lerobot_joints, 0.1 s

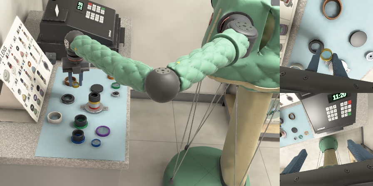R joints 125 38 -93 107 -58 99 -108, 636 -88 471, 0 0 -100, 0 -100 0, 110. L joints 100 57 -105 108 92 -81 -24, 751 320 83, 1 0 -100, -96 -26 -1, 31. Torso joints 726. Camera 501 1866 1214, -2 -80 -60, -100 -4 8
{"right_j1.pos": 125.5, "right_j2.pos": 37.7, "right_j3.pos": -92.9, "right_j4.pos": 107.4, "right_j5.pos": -57.8, "right_j6.pos": 99.2, "right_j7.pos": -108.4, "right_grip.pos": 100, "left_j1.pos": 99.6, "left_j2.pos": 56.7, "left_j3.pos": -105.2, "left_j4.pos": 107.9, "left_j5.pos": 92.1, "left_j6.pos": -81.3, "left_j7.pos": -24.2, "left_grip.pos": 28, "t1.pos": 726.4}

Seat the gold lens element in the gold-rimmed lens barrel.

{"right_j1.pos": 125.5, "right_j2.pos": 37.7, "right_j3.pos": -92.9, "right_j4.pos": 107.2, "right_j5.pos": -57.8, "right_j6.pos": 99.3, "right_j7.pos": -108.5, "right_grip.pos": 100, "left_j1.pos": 101.8, "left_j2.pos": 62.3, "left_j3.pos": -105.2, "left_j4.pos": 113.3, "left_j5.pos": 93.0, "left_j6.pos": -83.4, "left_j7.pos": -18.6, "left_grip.pos": 26, "t1.pos": 725.8}
